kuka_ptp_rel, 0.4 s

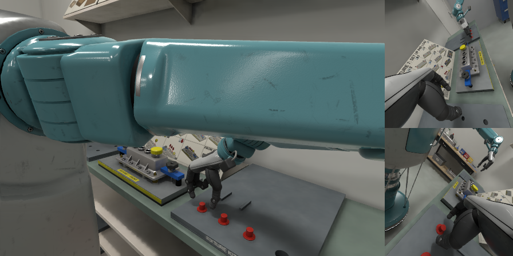R joints 109 78 -121 126 106 -42 -43, 356 -240 50, -1 0 -100, 20 98 0, 30, tips 15 16 124, 15 78 125, 6 44 74. L joints 121 65 -113 99 123 -57 -42, 491 273 174, 0 -1 -100, -40 92 0, 30, tips 15 -16 124, 15 -78 125, 7 -44 74. Torso joints 294. Base. Camera -76 -456 355, 84 49 -25, 51 -86 4

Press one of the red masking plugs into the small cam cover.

R: PTP_REL {A1 -2.00, A2 -0.74, A3 -0.56, A4 -1.14, A5 -0.54, A6 1.91, A7 -1.23}
R: GRIP(30.7)
L: PTP_REL {A1 0.02, A2 0.04, A3 0.00, A4 0.06, A5 -0.02, A6 0.00, A7 0.02}
L: GRIP(29.4)
